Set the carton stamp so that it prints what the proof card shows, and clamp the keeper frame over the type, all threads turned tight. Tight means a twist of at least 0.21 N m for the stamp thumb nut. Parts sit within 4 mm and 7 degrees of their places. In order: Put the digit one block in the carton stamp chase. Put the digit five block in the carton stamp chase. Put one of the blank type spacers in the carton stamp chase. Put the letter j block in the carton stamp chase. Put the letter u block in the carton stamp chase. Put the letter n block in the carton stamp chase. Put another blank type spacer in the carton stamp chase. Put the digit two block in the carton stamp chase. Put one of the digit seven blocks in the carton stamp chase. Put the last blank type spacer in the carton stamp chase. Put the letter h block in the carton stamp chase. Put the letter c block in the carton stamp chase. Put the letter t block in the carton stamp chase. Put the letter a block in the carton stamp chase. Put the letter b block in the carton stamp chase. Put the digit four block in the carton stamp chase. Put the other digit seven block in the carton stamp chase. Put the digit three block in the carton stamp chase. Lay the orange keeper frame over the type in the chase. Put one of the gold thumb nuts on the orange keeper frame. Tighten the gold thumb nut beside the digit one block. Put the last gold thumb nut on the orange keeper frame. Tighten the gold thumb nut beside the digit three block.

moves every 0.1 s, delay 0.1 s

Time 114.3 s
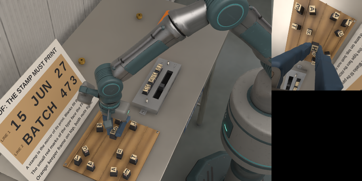C549 R483763436499600500406499535017e561641453

R535499555500502499500
R535499555500502500500
R535499555501503500500
R534499554
R534499554501502500500
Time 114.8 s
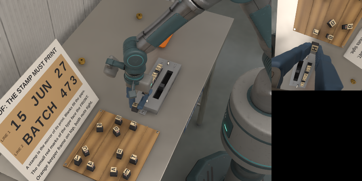C549 R502763465499600499408499539017e573632467

R535499554501502500500
R534499554501502500500
R532499551
R529500546501501499500
R523507535502501499500
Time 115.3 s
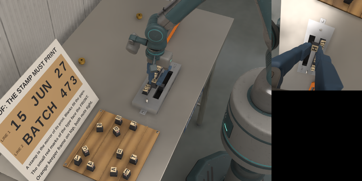C549 R518763491498600499409499541017e582627476

R516514525502501500500
R508516513
R503514504
R501508500
R500502499500500500500
